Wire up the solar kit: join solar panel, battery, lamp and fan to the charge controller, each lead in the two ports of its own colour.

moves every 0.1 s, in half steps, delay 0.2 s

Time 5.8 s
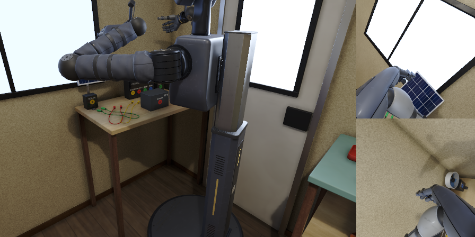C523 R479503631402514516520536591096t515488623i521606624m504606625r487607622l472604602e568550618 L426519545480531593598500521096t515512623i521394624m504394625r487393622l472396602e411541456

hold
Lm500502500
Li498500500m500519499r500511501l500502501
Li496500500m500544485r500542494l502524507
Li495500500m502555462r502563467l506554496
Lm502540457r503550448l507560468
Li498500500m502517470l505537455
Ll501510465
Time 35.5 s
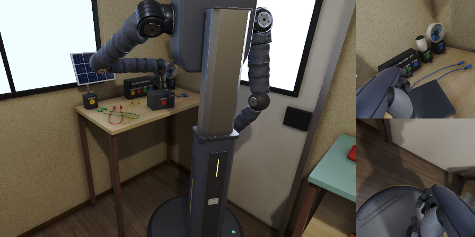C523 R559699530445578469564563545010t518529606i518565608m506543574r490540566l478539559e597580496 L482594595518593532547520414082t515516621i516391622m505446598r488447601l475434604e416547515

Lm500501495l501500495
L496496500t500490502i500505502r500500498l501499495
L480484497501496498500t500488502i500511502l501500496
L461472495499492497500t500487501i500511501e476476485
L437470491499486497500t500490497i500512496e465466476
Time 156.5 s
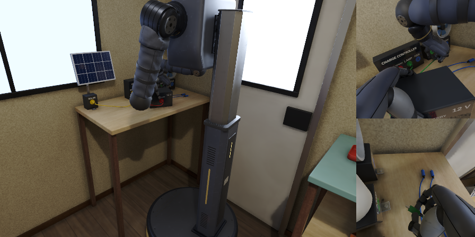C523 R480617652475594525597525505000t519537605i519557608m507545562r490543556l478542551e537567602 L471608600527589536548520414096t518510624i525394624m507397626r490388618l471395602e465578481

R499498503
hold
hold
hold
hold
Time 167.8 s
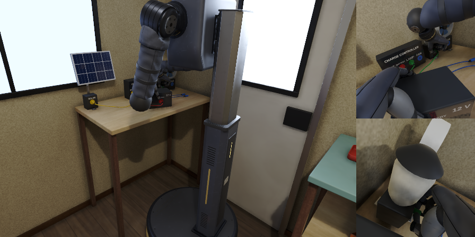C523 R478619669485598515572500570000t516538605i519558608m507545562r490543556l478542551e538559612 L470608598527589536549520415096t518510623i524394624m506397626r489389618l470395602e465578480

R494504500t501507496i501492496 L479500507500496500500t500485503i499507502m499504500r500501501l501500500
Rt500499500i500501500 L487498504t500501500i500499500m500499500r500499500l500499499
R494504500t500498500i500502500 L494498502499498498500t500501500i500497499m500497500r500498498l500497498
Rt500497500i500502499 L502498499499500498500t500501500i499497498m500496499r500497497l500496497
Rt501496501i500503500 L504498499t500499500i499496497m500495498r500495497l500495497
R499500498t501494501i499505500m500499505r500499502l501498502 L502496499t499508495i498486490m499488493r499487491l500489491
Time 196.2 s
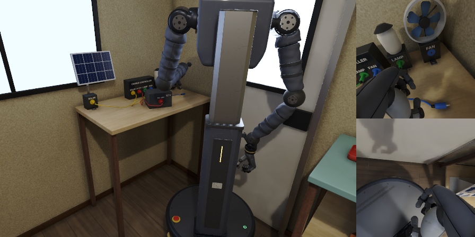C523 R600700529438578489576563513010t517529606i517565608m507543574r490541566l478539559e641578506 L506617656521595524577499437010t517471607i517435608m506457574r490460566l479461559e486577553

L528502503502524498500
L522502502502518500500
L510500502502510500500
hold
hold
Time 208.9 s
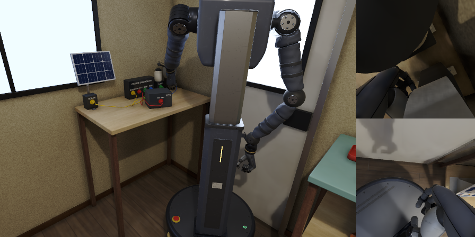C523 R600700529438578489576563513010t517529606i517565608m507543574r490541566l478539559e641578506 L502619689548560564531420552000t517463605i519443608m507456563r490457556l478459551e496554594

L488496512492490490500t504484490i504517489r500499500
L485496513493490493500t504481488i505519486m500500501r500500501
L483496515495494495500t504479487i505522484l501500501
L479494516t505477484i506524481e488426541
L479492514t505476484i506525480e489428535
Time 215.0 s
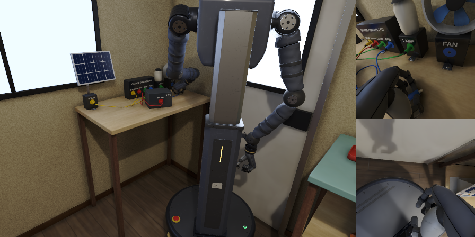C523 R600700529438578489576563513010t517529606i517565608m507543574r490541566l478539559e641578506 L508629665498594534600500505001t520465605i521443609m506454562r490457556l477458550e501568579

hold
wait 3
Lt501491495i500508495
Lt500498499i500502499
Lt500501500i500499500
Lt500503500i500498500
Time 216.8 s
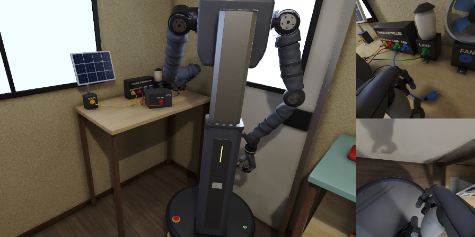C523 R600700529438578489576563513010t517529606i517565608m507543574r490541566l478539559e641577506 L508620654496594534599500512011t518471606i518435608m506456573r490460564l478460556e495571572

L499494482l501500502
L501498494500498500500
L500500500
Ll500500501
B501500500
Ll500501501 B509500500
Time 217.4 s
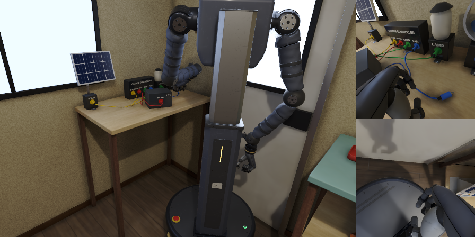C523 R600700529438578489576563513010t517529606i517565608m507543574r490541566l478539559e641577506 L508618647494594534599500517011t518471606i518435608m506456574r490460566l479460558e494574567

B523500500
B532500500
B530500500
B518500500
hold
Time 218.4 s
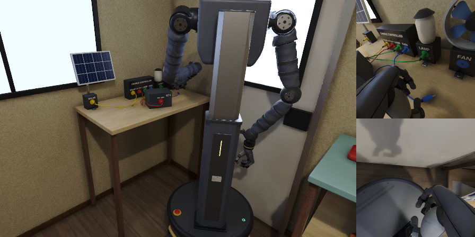C523 R602700541438578489576563513010t517529606i517565608m507543574r490541566l478539559e643577518 L509618659494594534599500517011t518471606i518435608m506456574r490460566l479461560e495574579

hold
hold
hold
hold
L500516508500502500500
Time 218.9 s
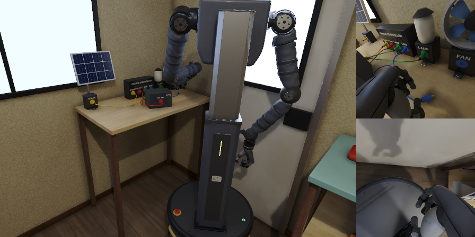C523 R602700541438578489576563513010t517529606i517565608m507543574r490541566l478539559e643577518 L509618659494594534599500517011t518471606i518435608m506456574r490460566l479461560e495574579

L499530514
L499540516500504500500
L499544516
L500540510
L499528504500502500500
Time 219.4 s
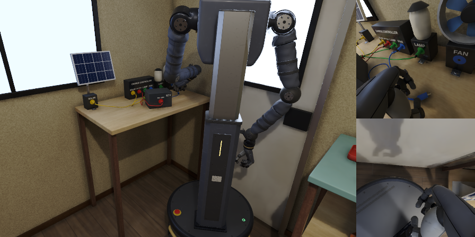C523 R602700541438578489576563513010t517529606i517565608m507543574r490541566l478539559e643577518 L509623662494594534599500516011t518471606i518435608m506456574r490460566l479461560e497573580

L500514500
hold
Li499500500
hold
Lt499496500i500504500
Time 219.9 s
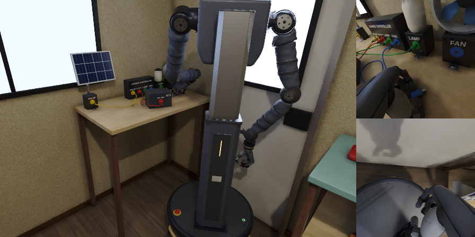C523 R602700541438578489576563513010t517529606i517565608m507543574r490541566l478539559e643577518 L509629663495594534599500514010t518471606i518435608m506456574r490460566l479461560e499573581

L500506498t500495500i501505500
L500508498
L498510498i501505500
L498510500i500504501
Li500502501
Lt500492496i501508495m500500499r500500499l500499499
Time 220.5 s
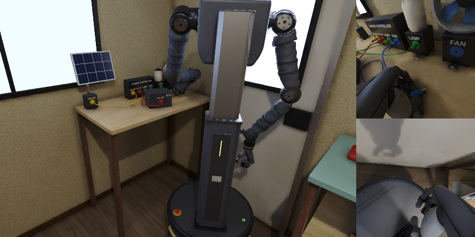C523 R602700541438578489576563513010t517529606i517565608m507543574r490541566l478539559e643577518 L509630663495594534599500514003t518467606i519441607m506456574r490460566l479461560e499573581

Lt502481489i504517488m500500497r500500497l501500497
L500508498498500498500t503475483i505522482l501500497
L498490498501498496500t503476485i505521485m500500497r500500497l501499497
L498476498503496493500t503475484i505523484m500500497r500500497l501500497
L499470504509490485500t503477486i505522486m500500497r500500497l500500498
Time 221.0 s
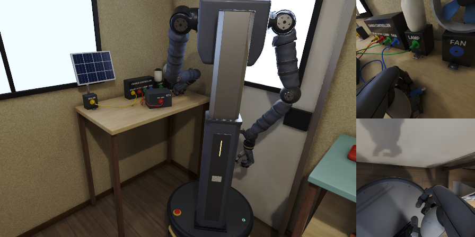C523 R602700542438578489576563513010t517529606i517565608m507543574r490541566l478539559e643578518 L509630663495594534599500514000t518464604i519443605m507456571r490460563l479461557e499573581

L500476508512486480500t502481488i504519488m500500497r500500497l500500498
L499482516515484474500t502484491i503516490m500500497r500500497l500500498
L500488520517484473500t501488494i502512493m500500497l500499498e491500494
L500490522517482473500t501489494i502511493m500500497r500499497l500499498
L499492524517482473500m500500497
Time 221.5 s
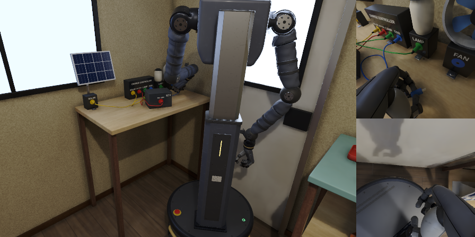C523 R602700541438578489576563513010t517529606i517565608m507543574r490541566l478539559e643577518 L509624666507590543595481524000t518464605i519443607m507456567r491460559l479460553e497574579

L500494522517484473500
L500494522518484471500t504488494m500499498r499498499l500499499
L499494524518482471500
L501494525517482473500
L501496525515482472500
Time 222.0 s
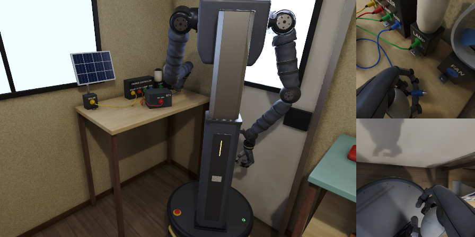C523 R602700541438578489576563513010t517529606i517565608m507543574r490541566l478539559e643577518 L510622673521578559582453533000t516464606i524444607m507456563r490458556l478459551e497575577

L499494524515484472500
L500494522517484475500
L501494518515486476500t505488493i497511493r500499500
L501494515512488480500
L500494510509492485500
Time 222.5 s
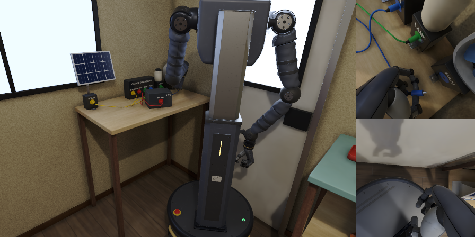C523 R602700542438578489576563513010t517529606i517565608m507543574r490541566l478539559e643577518 L510620680527562574562430536000t516465606i524444607m507455562r490458556l478458551e499575576

L499498506505496493500i502510495
hold
L500500500
hold
hold
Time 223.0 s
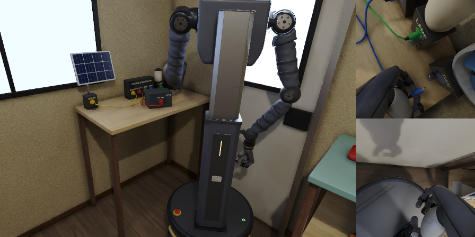C523 R602700541438578489576563513010t517529606i517565608m507543574r490541566l478539559e643577518 L510619682529555578554423535001t520465605i519443608m507455562r490457556l478458551e500576575

hold
L493500507497500495500e490496510
L485500513496498491500e486492520
L480500519494498487500
L482502521492500486500
L482502519494500489500i502511493
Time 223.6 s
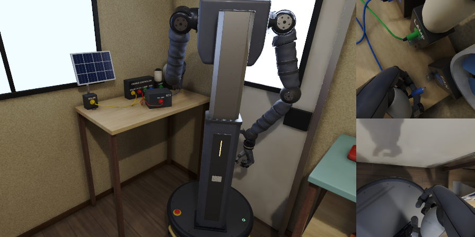C523 R602700541438578489576563513010t517529606i517565608m507543574r490541566l478539559e643578518 L509618683530556578552422536000t520465605i518443608m507455562r490457556l478458551e498575577

L487500514496500491500
L493500507
L498500502498500498500t500489494
hold
hold
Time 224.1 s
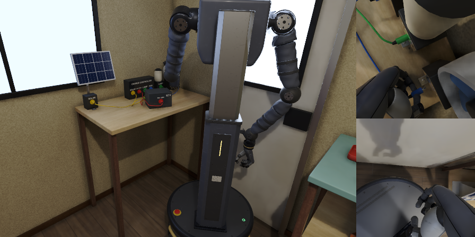C523 R602700541438578489576563513010t517529606i517565608m507543574r490541566l478539559e643577518 L505619688535556575544419540000t520465605i519443608m507455562r490457556l478458551e497572582

L498500502504500503500
L493500505507500507500
L493500507509502508500
L493498507509502506500
L493500507
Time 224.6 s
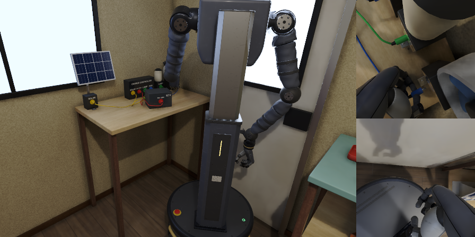C523 R602700541438578489576563513010t517529606i517565608m507543574r490541566l478539559e643577518 L504619688534555576545419538000t520465605i519443608m507455562r490457556l478458551e496573582

L493500507502500502500
L492500509
L493500507
L493498507
L493496507t501486493i503514491
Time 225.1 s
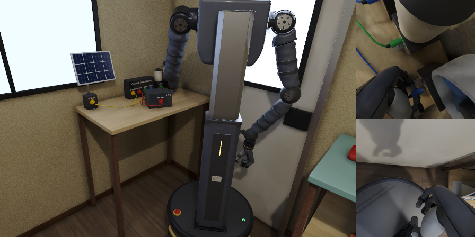C523 R602700541438578489576563513010t517529606i517565608m507543574r490541566l478539559e643577518 L503619690533553578548420535001t520465605i519443608m507455562r490457556l478458551e496572582

Lt502483491i504517489
L495498507t502481489i505519486
Lt502478487i505521484
Lt503476485i506523482
L495496505500500498500t503475483i506524480
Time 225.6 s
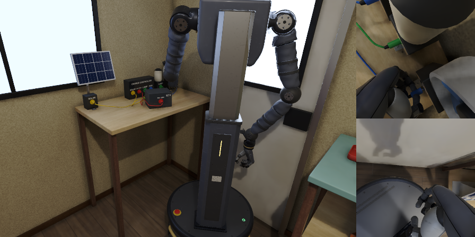C523 R602700541438578489576563513010t517529606i517565608m507543574r490541566l478539559e643577518 L502619691533554578548420535000t519464605i519443607m507455562r490457556l478458551e496572583

L492494509497496495500
L489492514491490492500
L487492516490488490500
L484492517490488488500
L482492519488488488500
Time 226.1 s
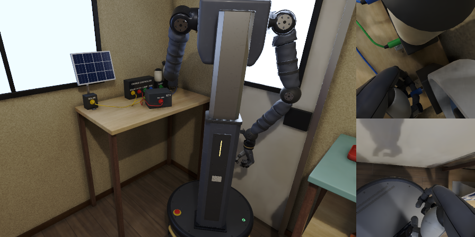C523 R602700541438578489576563513010t517529606i517565608m507543574r490541566l478539559e643577518 L502619691532555577544419539000t518463605i518443607m507455562r490457556l478458551e496571585

L480492521490488490500
L480494519493492493500
L485492515498496498500
hold
hold
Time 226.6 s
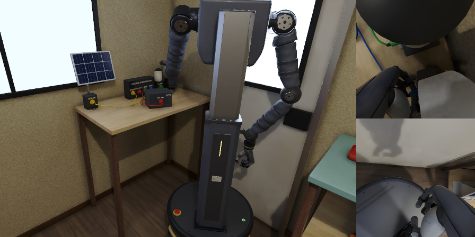C523 R602700541438577489576563513010t517529606i517565608m507543574r490541566l478539559e643577518 L501619692531560574532420551000t516463605i518442607m507455562r490457556l478458551e497568591

L490494508509506508500
L495496503514512513500
L500496498515516515500
L505496495514514513500
L505496495509510508500
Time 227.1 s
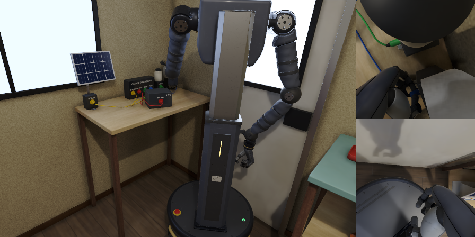C523 R602700541438578489576563513010t517529606i517565608m507543574r490541566l478539559e643577518 L501619692530558576537420546000t516463605i518442607m507455562r490457556l478458551e497569588

hold
hold
L502496498t502481488i505520486
L500498500500498500500t500493496i501508496
L498500500t500501500i500499500
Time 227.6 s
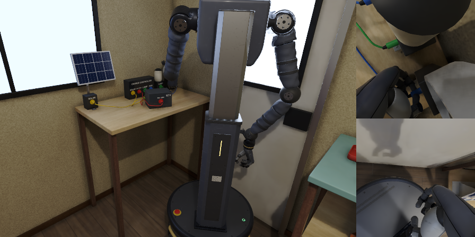C523 R602700542438578488577563513010t517529606i517565608m507543574r490541566l478539559e643577518 L501619692532555577545419539000t519463605i518443608m507455562r490457556l478458551e496571585

Lt500502500i500498500
Lt500503500i500498499
L499498496t500504500i500497500
L495488481500500502500t500507502i499494500m500501505r500502504l500501504
L495474464497498504500t499504501i499495500m500501506r500501504l500501503e485512473
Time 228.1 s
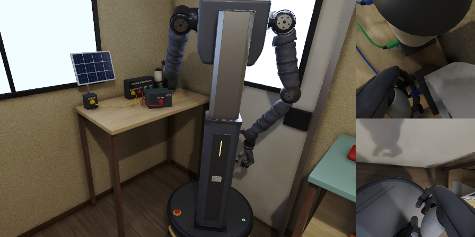C523 R602700541438578489576563513010t517529606i517565608m507543574r490541566l478539559e643577518 L501619692532555577545419539003t518466606i518440608m507455562r490457556l478458551e496571585

L510452457490494510500i499498500m500500506r500502507l501502506
L533434457487492514500m500500506l500500503
L560436454490494512500m500500506r500500503l500500503
L576446451r500500502l500500502
L578452452503502496500r500500502e528514473
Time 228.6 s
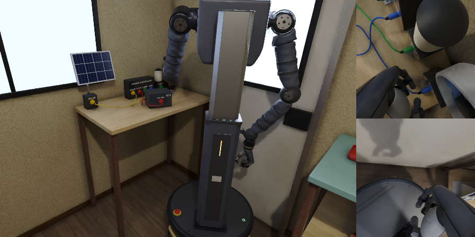C523 R602700541438578489577563513010t517529606i517565608m507543574r490541566l478539559e643577518 L503609683526561575548424545011t517471607i517435608m507456570r490459563l478460557e496573581

L567454456508506489500e518516467
L547460466510506488500r500500501l501500501e512514470
L531468477510506488500e506510477
L514480488
L505492497l500501501
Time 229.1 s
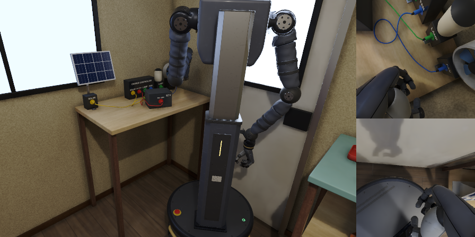C523 R602700541438578489576563513010t517529606i517565608m507543574r490541566l478539559e643578518 L520596672529558576547422542011t517471607i517435608m507456574r490459565l478460559e503577574

hold
hold
hold
hold
hold
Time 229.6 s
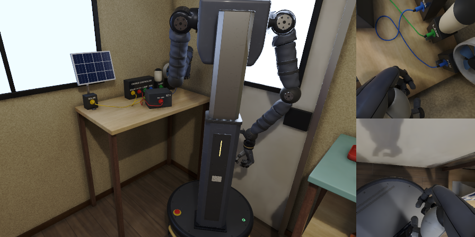C523 R602700541438578489576563513010t517529606i517565608m507543574r490541566l478539559e643578518 L522594670532555577545419539011t517471607i517435608m507456574r490459566l479461560e503577572

hold
hold
hold
hold
hold
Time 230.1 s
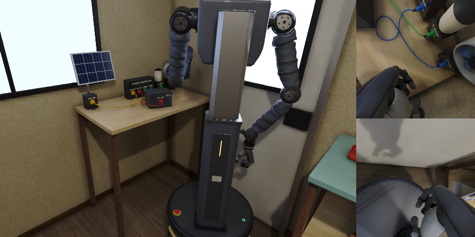C523 R602700541438578489576563513010t517529606i517565608m507543574r490541566l478539559e643578518 L522594670532555577545419539011t517471607i517435608m507456574r490459566l478461560e503577572

done
